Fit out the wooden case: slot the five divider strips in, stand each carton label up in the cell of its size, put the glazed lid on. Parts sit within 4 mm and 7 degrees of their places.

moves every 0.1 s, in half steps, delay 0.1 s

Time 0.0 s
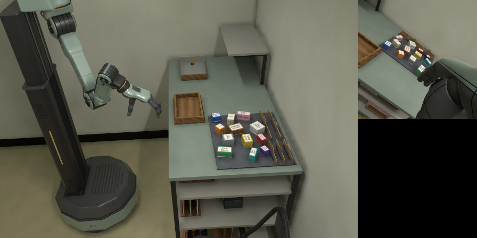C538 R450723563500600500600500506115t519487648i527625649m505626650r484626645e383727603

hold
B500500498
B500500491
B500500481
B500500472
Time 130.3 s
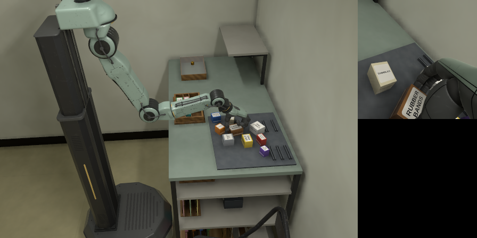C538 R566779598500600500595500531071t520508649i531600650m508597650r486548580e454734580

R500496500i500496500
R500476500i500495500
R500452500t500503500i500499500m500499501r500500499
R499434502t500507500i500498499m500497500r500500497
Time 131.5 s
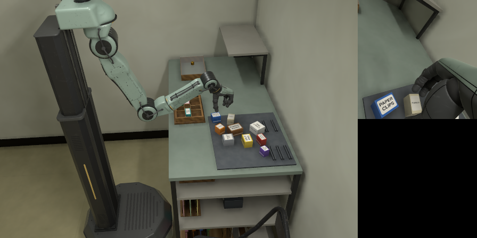C538 R545760624501600500568500574050t520518648i531586650m508588650r486548580e450735584

R426504589501448503500t500505500i500495500m500495500
R426502589502448501500t500505500i500495500m500495500
R427502590502450501500t500504500i500495500m500495500
R427502590501450503500t499504500i500495500m500495500
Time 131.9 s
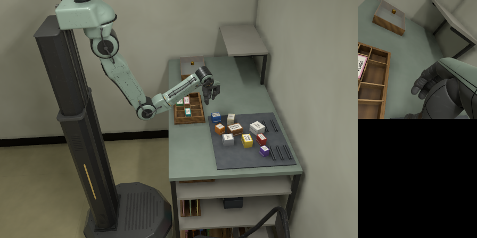C538 R529760644501600500535500594038t520524648i531580650m508581650r486548580e447736589

R427502590501450503500t499504500i500495500m500495500
R433504581501454503500t500505500i500495500m500495500
R441510570501460503500t500505500i500495500m500495500
R460520549502472501500t500505500i500495500m500495500
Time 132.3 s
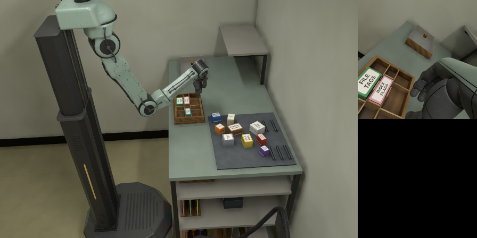C538 R515761662500600499501501600027t520529649i531574650m508575650r486548580e448734595

R477528526502486501500t500505500i500494500m500495500
R490520509t500505500i500494500m500495500
Rt500505500i500494500m500495500
Rt500505500i500494500m500495500
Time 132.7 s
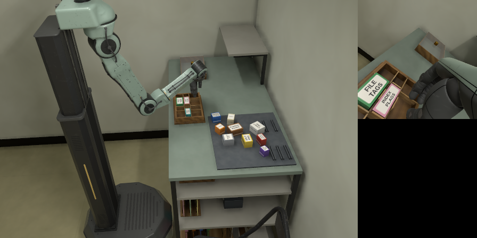C538 R512765665500600500495500600016t520534649i531568650m508570650r486548580e447735596

Rt500505500i500495500m500495500
Rt500505500m500495500
Rt500505500m500496500
R503500497t500503500i500510501m500506500
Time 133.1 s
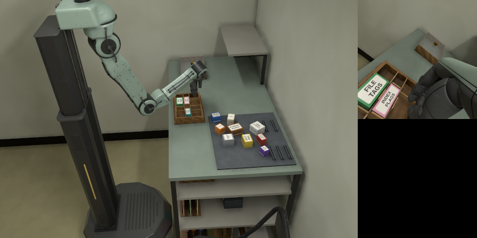C538 R512765665500600500495500600003t520541649i531562650m508563650r486548580e447735596

R517500479500510500500t500498500i500511500m500510500
R533500457500524500500t500493500i500516501m500513500
R553502434500536500500t500490500i500512499m500512500
R565502418500544500500t500489500i500511499m500512500
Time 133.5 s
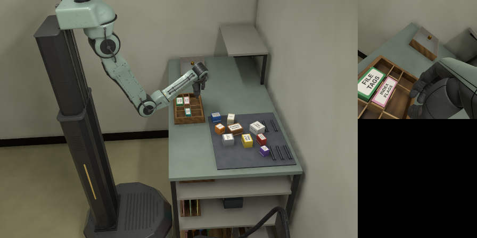C538 R517765659500600500507500600018t520538649i531576651m508574650r486548580e447735594

R573502410500550500500t500489500i500510499m500511500
R576502407500552500500t500488500i500511500m500511500
R576502407498552499500t500488500i500511500m500511500
R574502406498552499500t500488500i500511500m500511500
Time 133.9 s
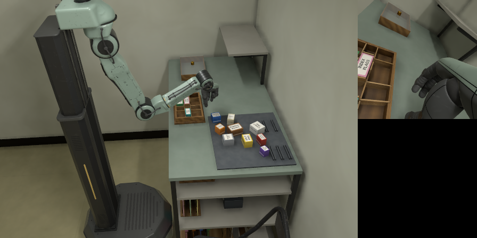C538 R533766639499600501544499590046t520524649i531589650m508589650r486548580e446736587

R575502404498552499500t500488500i500511500m500511500
R577502405498552499500t500489500i500511500m500511500
R576502407498550499500t500489500i500511500m500511500
R575502409499550497500t500489500i500511500m500511500
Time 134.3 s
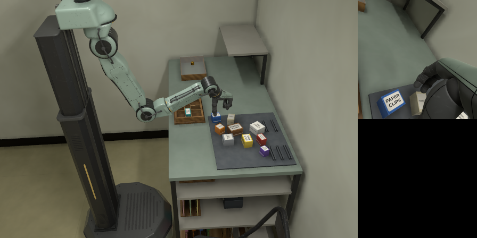C538 R552766615499600501578500562077t519508649i531605650m508605650r486548580e450735582

R571506415499548497500
R561512425498542499500t500495500
R541524449498528499500
R522530476497514497500
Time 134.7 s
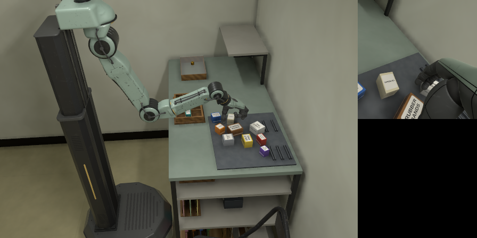C538 R564769599499600501593500536093t519500649i531612650m508612650r486548580e455733579

R507520492497506497500
R500508500498502499500
hold
hold
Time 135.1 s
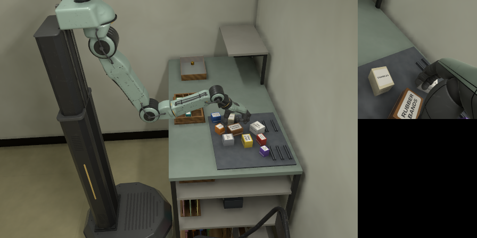C538 R565772598500600500594500534093t519500649i531612650m508612650r486548580e454734579

hold
R500512500t500503500i500497500m500497500
R500526500t500505500i500496500m500495500
R501530498i500496500m500495500
R501526498t500505500i500496500m500495500
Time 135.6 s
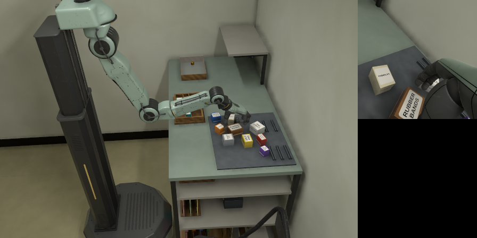C538 R565776598500600500594500534087t520503649i531609650m508608650r486548580e454734579

R500516500t500504500i500496500m500495500
Rt500504500i500496500m500495500
Rt500504500i500496500m500495500
Rt500504500i500495500m500495500
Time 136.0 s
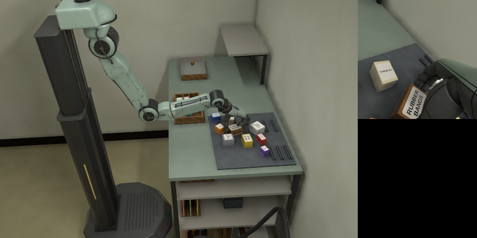C538 R565779598500600500594500534078t520507649i531605650m508603650r486548580e454734579

Rt500504500m500495500
Rt500504500i500495500m500499500
Rt500499500i500495500
Ri500500499m500501500
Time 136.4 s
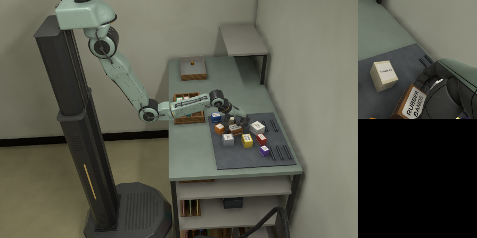C538 R565779598500600500594500534071t520510649i531599650m508600650r486548580e453734579

Rt500504500i500499500m500497500r500500499
R500496500t500510500i500498500m500495499r500500496
R500476500
R500452500i500496500r500500496
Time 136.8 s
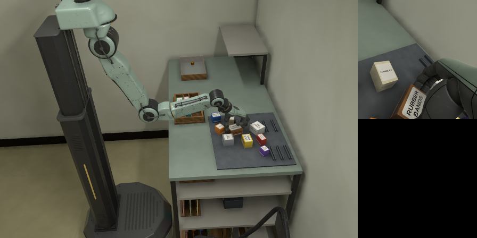C538 R565778598500600500594500534069t520511649i531599650m508599650r486548577e453734579

R499436502r500500497
R495430507500496500500r500500497
R475440533500480500500r500501497
R451460563500466500500t501508500r500501497
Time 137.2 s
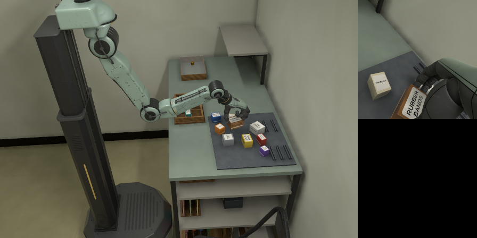C538 R564764599501600500593499537069t519511649i531599650m508599650r486548573e456733580

R435482580499458502500
R431494587499452502500r500501497
R428500588501450503500
R428502588502450501500
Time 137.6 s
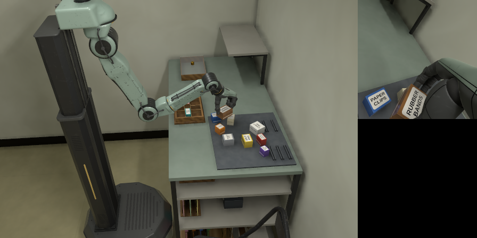C538 R548760619500600500573500569069t520511649i531599650m508599650r486550569e451735583

R427502590502450501500r500501498
R427502590501450503500
R427502590501450503500
R429502591501450503500
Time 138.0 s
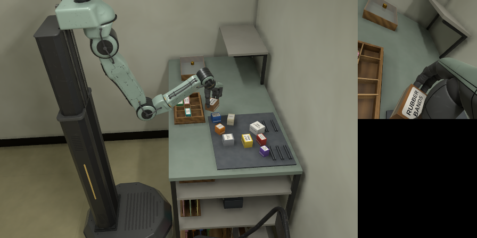C538 R533760639501600500542500591069t520511649i531599650m508599650r486551568e448736587

R429502591501452503500
R430502589502452501500
R433504581502454501500
R443508571501462503500
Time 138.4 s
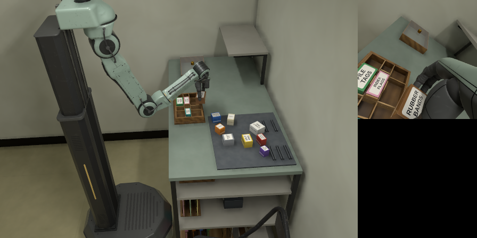C538 R518761658501600500507500600069t520511649i531599650m508599650r486551567e448735594

R463520548501474503500
R480528525502486501500
R492520510502494501500
hold
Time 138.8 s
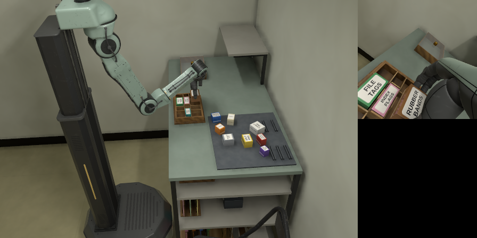C538 R512765665500600500494500600069t520511649i531599650m508599650r486551567e448734596

hold
hold
R501498498501500503500
R501498498500500504500
hold
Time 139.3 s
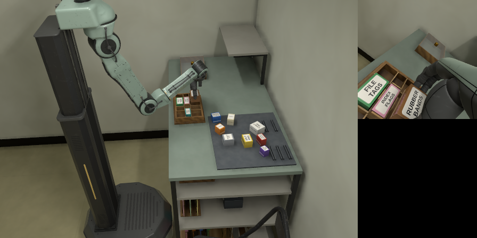C538 R512765665499600500494500600069t520511649i531599650m508599650r486551567e448734596

R500500500499498502500
R500506500
R500512500
R498518499
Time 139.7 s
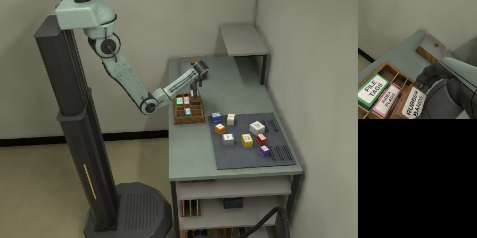C538 R512765665497600500493500600069t520511649i531599650m508599650r486551567e449734596

R498522499
R498530499
R500536500
R500532500
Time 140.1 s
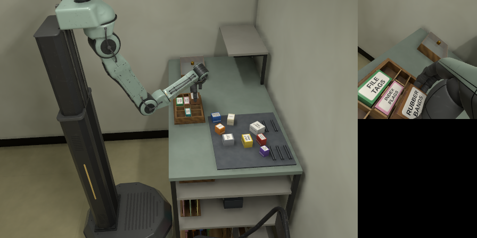C538 R512772665497600500493500600069t520511649i531599650m508599650r486551567e447735595

R500524500
R500512500
hold
hold
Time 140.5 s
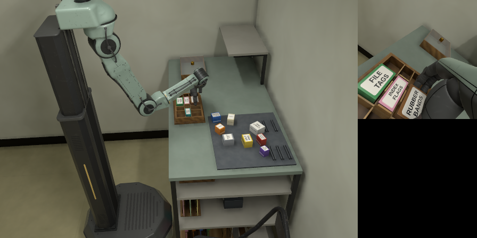C538 R512776665497600500493500600069t520511649i531599650m508599650r486551567e447735595

R500502500t500506500i499497500m500497500r500501500
Rt500502500i500499500m500499500r500501500
R500502500t500499500i500501500m500501500r500499500
Rr500499500
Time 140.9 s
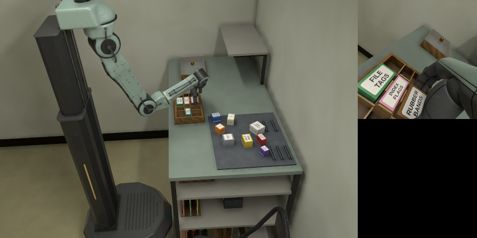C538 R512777665497600500493500600070t520510649i531599650m508599650r486552567e446735595

Rt500499500i500501500m500501500
R500496500t500499500i500501500m500501500
R500478500t500497500i500503500m500503500
R501460496500504500500t500495500i500506500m500506500r500499503
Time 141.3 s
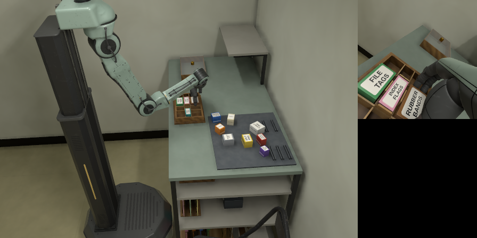C538 R512776665497600500493500600073t520509649i531601650m508601650r486551567e446735595

R513458482500518500500t500497500r500499506
R527468463500536500500t500499500r500498509
R537484448499548502500r500498508
R542496441500556500500r500499506
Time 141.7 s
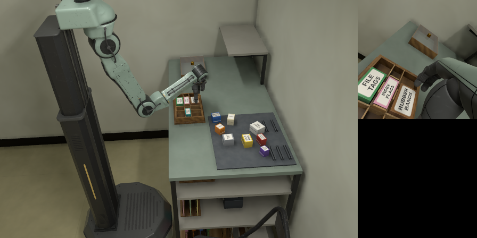C538 R517768658497600501517500598082t520506649i531606650m508606650r486548576e444736592

R543500442498558499500
R543500442498558499500
R543500442499558497500
R546500440499558497500
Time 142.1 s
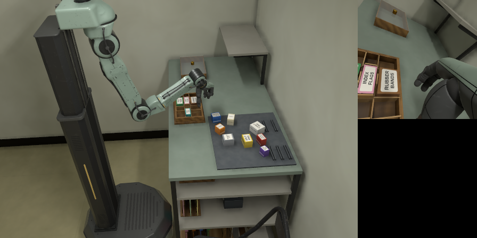C538 R527768645498600502559500581081t520506649i531606650m508606650r486548579e438738587

R544500440498558499500
R544498440498558499500
R543500442499558497500
R545500442499558497500
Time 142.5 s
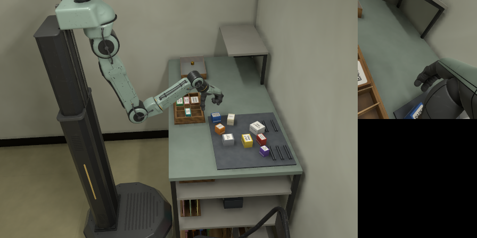C538 R536767631499600503588500548081t520506649i531606650m508606650r486548579e436739585

R543500442498558499500
R543500442496558499500
R545500442496560499500
R545500442498560499500
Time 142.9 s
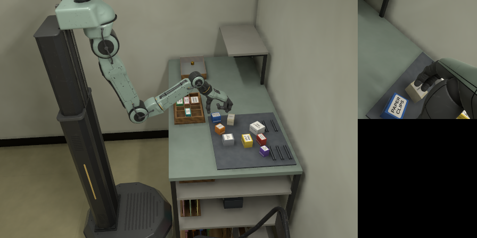C538 R545767620500600502599500510081t520506649i531606650m508606650r486548579e438739585

R545500442497558501500
R543500442497558501500
R545498442496558499500
R546498440496558499500
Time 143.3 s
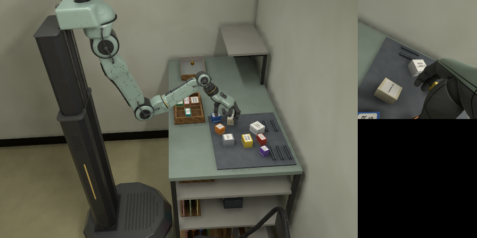C538 R556767605501600502592500461081t520506649i531606650m508606650r486548579e447736588

R546500440497558501500
R545500442497558501500
R545498442497558501500
R543498442497558501500
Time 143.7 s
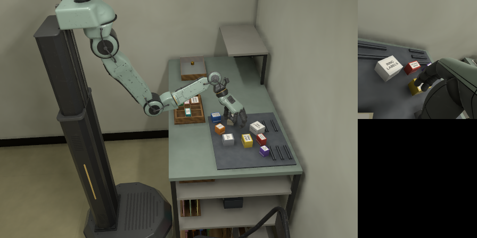C538 R566767592500600501566501425081t520506649i531606650m508606650r486548579e461730590

R543498442498558499500
R543500442498558499500
R542502445497554501500
R536508456499546502500
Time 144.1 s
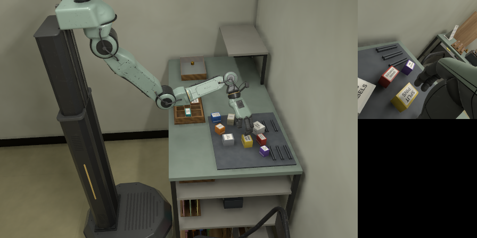C538 R575767579500600500527500404081t520506649i531606650m508606650r486548579e478719590

R522520470500530500500
R511528483498516499500
R505520493
hold
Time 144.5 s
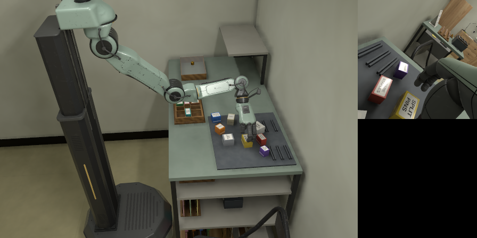C538 R578772574500600500512500401081t520506649i531606650m508606650r486548579e485713590

hold
hold
hold
R500514500t500503500i500497500m500497500
R500528500t500504500i500495500m500495500
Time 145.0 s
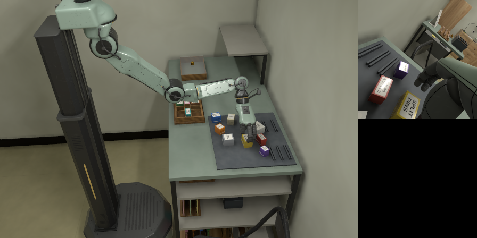C538 R578773574500600500512500401081t520506649i531606650m508606650r486548579e486712590

R500530500t500504500m500495500
R503524499t500504500i500495500m500495500
R500514500t500504500i500495500m500495500
Ri500495500m500495500
